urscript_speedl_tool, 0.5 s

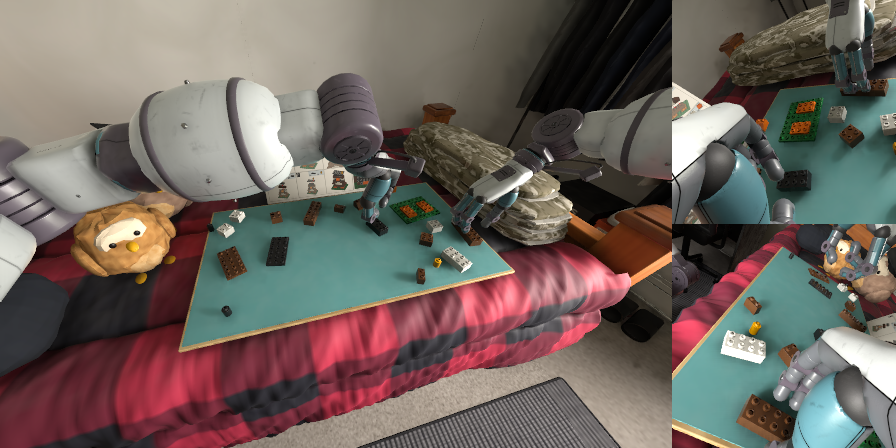R 379 410 452, 0 100 0, -99 0 -14, 45, tips 22 25 153, 34 90 155, 10 91 154. L 92 321 393, 0 100 0, -51 0 -86, 11, tips 24 -36 133, 26 -80 135, 9 -54 93. Camera 480, 0 68 74, 100 0 0

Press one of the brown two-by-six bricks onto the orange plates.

speedl(in_tool([-0.007, 0.018, 0.041, 0.02, 0.00, -0.05]), a=5) # right
rq_move(158) # right
set_thumb([0.000, 0.000, 0.000]) # right
set_index([0.000, 0.000, 0.000]) # right
set_middle([0.000, 0.000, 0.000]) # right
speedl(in_tool([0.000, 0.000, 0.000, 0.00, 0.00, 0.00]), a=5) # left
rq_move(232) # left
set_thumb([0.000, 0.000, 0.000]) # left
set_index([0.000, 0.000, 0.000]) # left
set_middle([0.000, 0.000, 0.000]) # left
